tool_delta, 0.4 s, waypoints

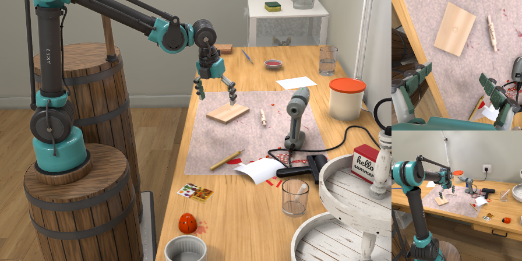R 45 626 1371, 15 98 14, 83 -5 -55, 113. Camera 733, -2 47 88, 100 5 0

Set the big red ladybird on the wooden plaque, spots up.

R382546479501486480459
